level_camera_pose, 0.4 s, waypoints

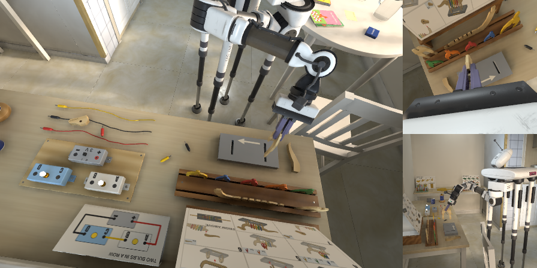R 282 488 267, -19 85 -48, -93 0 36, 5. Base. Camera 1432, 7 88 47, 100 -8 0
R571622317481585452407500536005 B500500500

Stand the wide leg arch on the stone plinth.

R581639322494585448401501514000
